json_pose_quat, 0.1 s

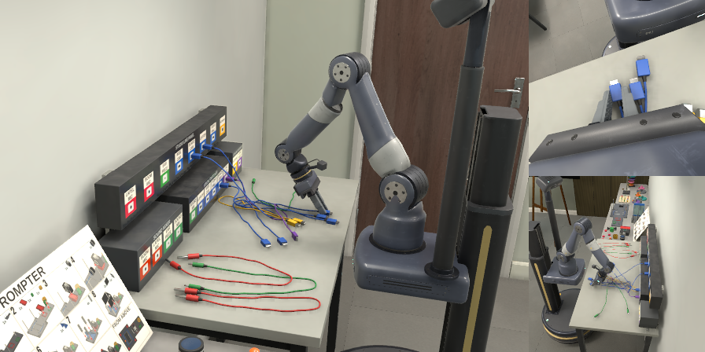R 302 -138 19, -55 1 -83, 2 100 0, 19. Base. Camera 92 1609 758, 21 -92 -34, -97 -24 3
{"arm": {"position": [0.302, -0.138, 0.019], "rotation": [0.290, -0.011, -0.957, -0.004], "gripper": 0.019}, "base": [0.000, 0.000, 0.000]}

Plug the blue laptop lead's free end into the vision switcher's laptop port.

{"arm": {"position": [0.307, -0.131, 0.043], "rotation": [0.234, -0.003, -0.972, 0.001], "gripper": 0.000}}
